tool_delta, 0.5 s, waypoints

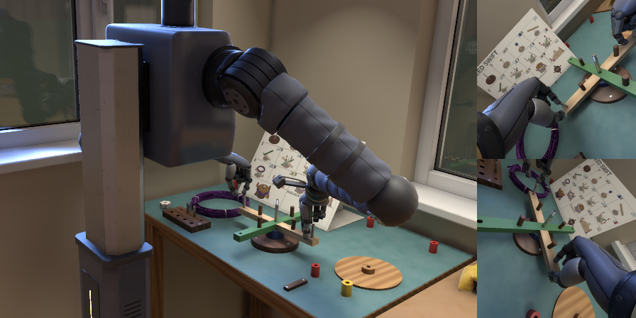R 202 577 1300, 0 100 1, 1 -1 100, 9, tips 15 29 124, 15 63 125, 6 43 74, -10 40 66, -21 40 59. L 24 538 1491, 8 100 1, -90 8 -42, 6, tips 15 -31 125, 16 -61 125, 6 -43 74, -10 -40 66, -21 -39 59. Base. Camera 658, 1 28 96, 100 -4 0

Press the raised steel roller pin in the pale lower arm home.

R498497512501500500501t500500500i499502502m500500499l499500500 L498501514499500500501t500500500i499497502m500500500r500500500l501499500 B500500500
